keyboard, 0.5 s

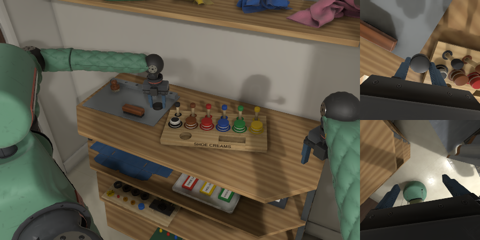R 355 693 647, 0 100 0, 55 0 -84, 110. L -148 881 1271, 0 100 0, 99 0 -17, 48. Camera 1773, -3 61 79, 100 5 0

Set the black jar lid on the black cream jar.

R> d1 L> d69 f17 s55 x6
